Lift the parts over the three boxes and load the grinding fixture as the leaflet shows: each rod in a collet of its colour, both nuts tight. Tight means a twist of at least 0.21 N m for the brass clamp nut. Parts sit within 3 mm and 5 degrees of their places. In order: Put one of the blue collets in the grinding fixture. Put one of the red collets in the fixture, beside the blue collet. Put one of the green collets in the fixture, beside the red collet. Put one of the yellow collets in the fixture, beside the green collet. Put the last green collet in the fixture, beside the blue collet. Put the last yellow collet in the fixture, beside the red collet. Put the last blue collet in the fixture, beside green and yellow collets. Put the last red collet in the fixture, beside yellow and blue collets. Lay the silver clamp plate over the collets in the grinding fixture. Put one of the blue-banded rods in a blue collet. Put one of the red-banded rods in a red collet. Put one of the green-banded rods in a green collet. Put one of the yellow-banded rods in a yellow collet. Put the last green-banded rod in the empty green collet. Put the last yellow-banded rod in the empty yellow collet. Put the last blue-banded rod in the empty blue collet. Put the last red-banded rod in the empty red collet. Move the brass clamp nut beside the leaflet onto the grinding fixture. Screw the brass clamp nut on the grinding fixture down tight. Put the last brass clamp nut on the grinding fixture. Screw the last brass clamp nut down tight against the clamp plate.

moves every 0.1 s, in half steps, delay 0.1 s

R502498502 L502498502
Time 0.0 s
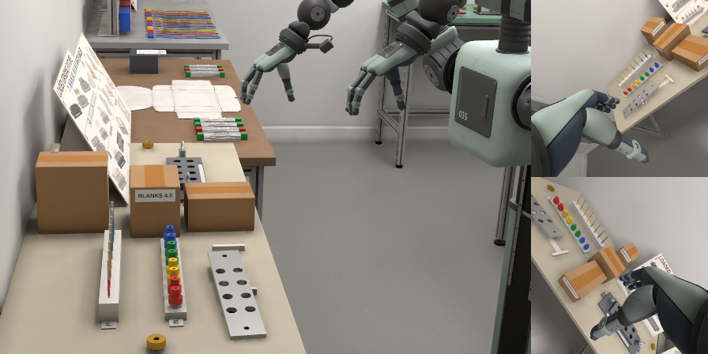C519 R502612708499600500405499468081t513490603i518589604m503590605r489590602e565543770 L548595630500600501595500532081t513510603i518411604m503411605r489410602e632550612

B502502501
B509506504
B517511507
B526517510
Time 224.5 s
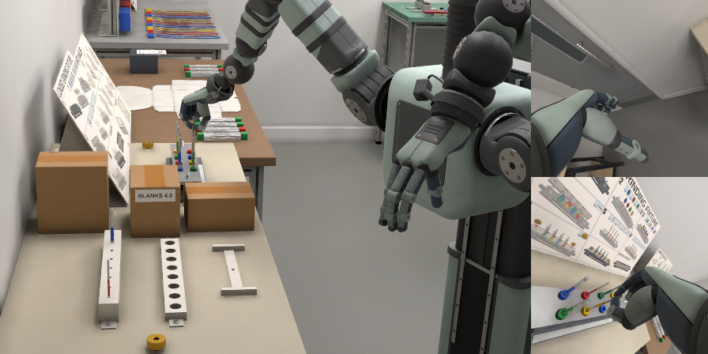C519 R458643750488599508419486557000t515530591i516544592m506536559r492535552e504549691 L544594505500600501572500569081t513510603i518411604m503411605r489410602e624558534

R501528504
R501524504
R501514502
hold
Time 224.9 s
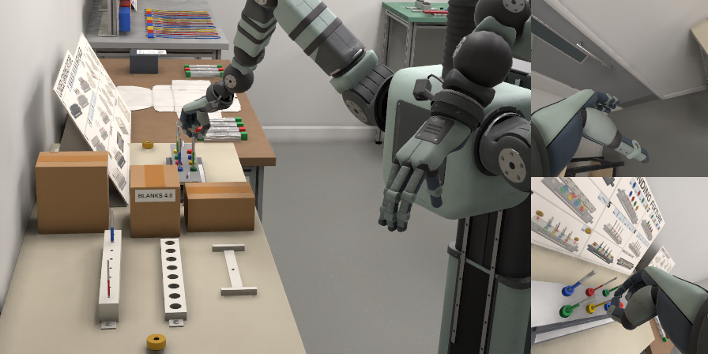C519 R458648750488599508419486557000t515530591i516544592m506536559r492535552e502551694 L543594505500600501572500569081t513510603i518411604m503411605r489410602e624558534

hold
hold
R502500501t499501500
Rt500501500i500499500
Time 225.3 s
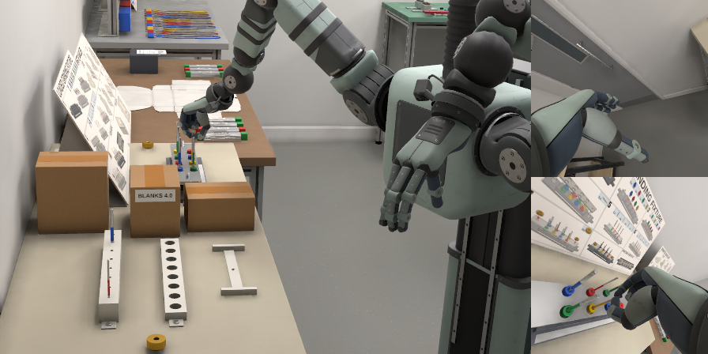C519 R458648750488599508419486557000t515530591i516544592m506536559r492535552e501552694 L544594505500600501572500569081t513510603i518411604m503411605r489410602e624558534

Rt500499500i500501500
hold
Ri500501500
Rt501498500i500501500
Rt500496500i499503500
Rt500494500i499508500m500500501r500500501
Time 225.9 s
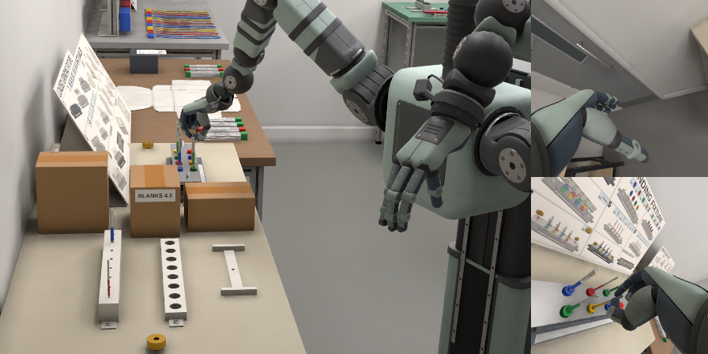C519 R458648750488599508419486557000t515529591i516545592m506536559r492535552e502552694 L543594505500600501572500569081t513510603i518411604m503411605r489410602e624558534

Rt500496500i499508500m500500502r500499502
Rt500499500
Rm500500502r500499502
hold
hold
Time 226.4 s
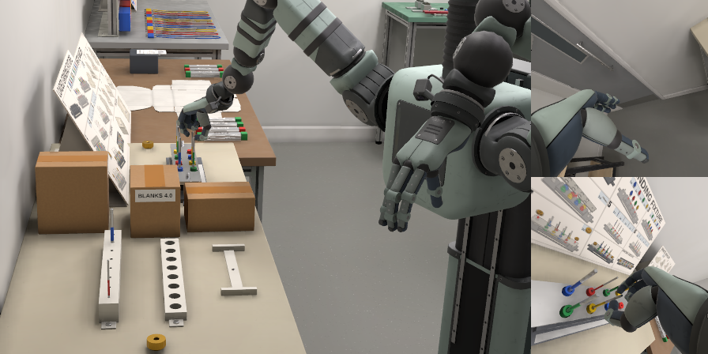C519 R458648750488599508419486557007t515525591i515553592m506536562r492534555e501552694 L543594505500600501572500569081t513510603i518411604m503411605r489410602e624558534

hold
R502496499
R501480496
R497464484500498500500
R489466455500490500500
R483478426500482500500
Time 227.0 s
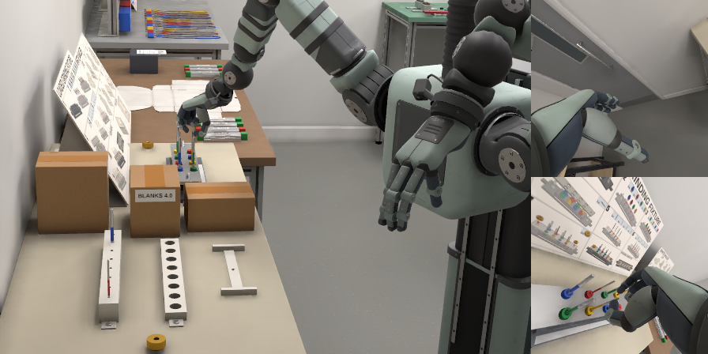C519 R458645749488599508419486556007t515525591i515554592m506536562r492533555e503550692 L543594506500600501572500569081t513510603i518411604m503411605r489410602e624558534

R477486407500478500500
R475488397500476500500
R475488397500476500500
R472486396500476500500
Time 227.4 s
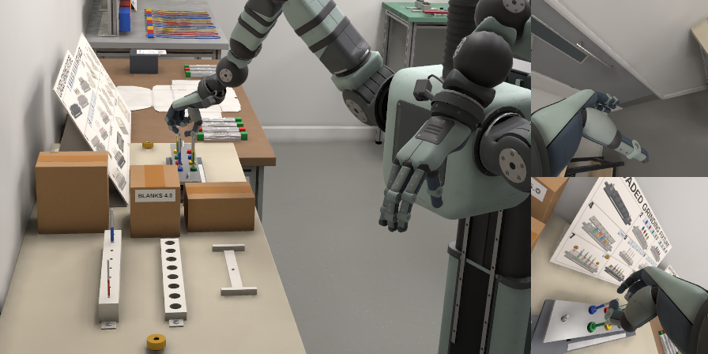C519 R453641730487599506411486543007t515525591i515554592m506536562r492533555e506546680 L543594505500600501572500569081t513510603i518411604m503411605r489410602e624558534

R475488397498474499500
R474490395498472499500
R472492396500474500500
R473494398500478500500
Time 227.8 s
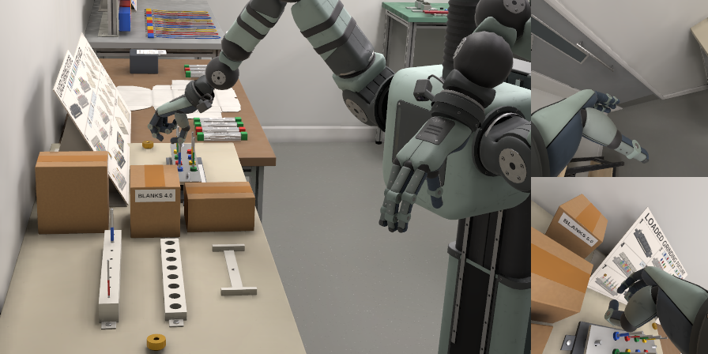C519 R447639707487599503404486526007t515525591i515554592m506536562r492533555e510545668 L544594505500600501572500569081t513510603i518411604m503411605r489410602e624558534

R475498397498480501500
R474500395498480501500e511516445
R473502398500478500500e508520448
R473506398500476500500e506522455
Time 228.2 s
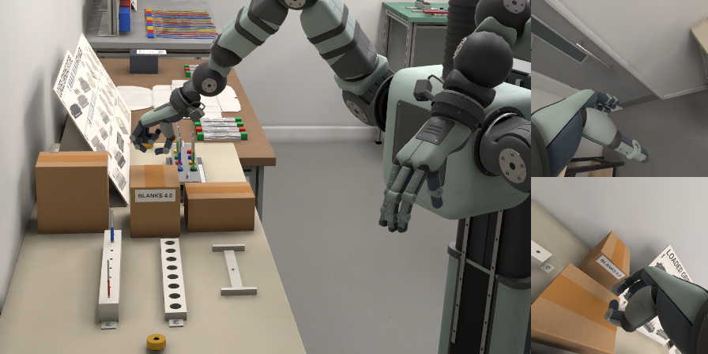C519 R441638685486599501401486510007t515525591i515554592m506536562r492533555e514547656 L544594505500600501572500569081t513510603i518411604m503411605r489410602e624558534

R473508398498476501500
R473512400498476499500
R473516400500476500500e490516486
R474518401500476500500e487516491
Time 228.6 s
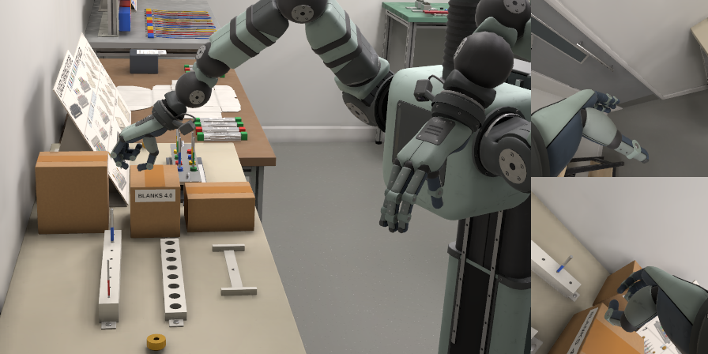C519 R435640665487599499401487495007t515525591i515554592m506536562r492533555e514551648 L544594505500600501572500569081t513510603i518411604m503411605r489410602e624558534

R476516411498478501500
R481518426498480501500
R488526451
R494532479500496500500
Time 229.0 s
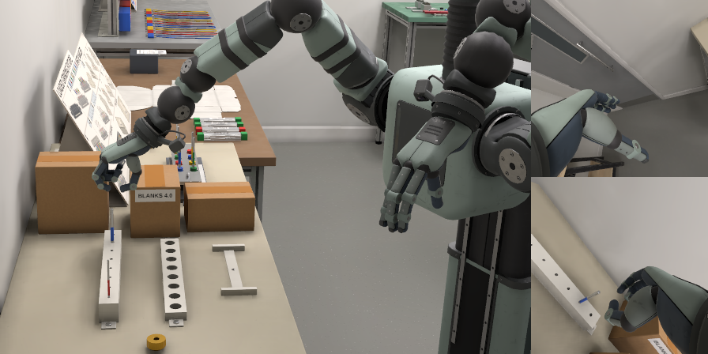C519 R429644642487599497404487476007t515525591i515554592m506536562r492533555e512555645 L544594505500600501572500569081t513510603i518411604m503411605r489410602e624558534

R498522494
hold
hold
hold
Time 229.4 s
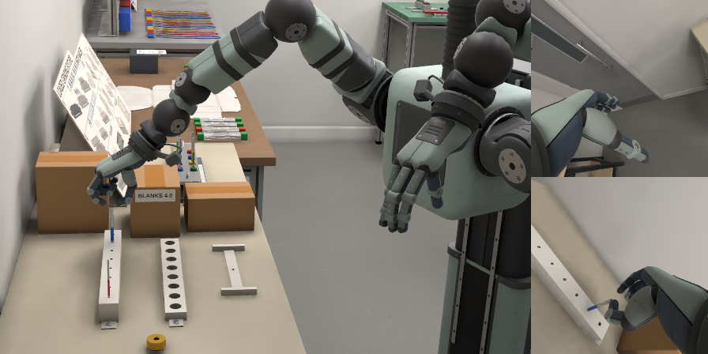C519 R428649639488599497404487475007t515525591i515554592m506536562r492533555e510559644 L544594505500600501572500569081t513510603i518411604m503411605r489410602e624558534

hold
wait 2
R499500504
hold
hold
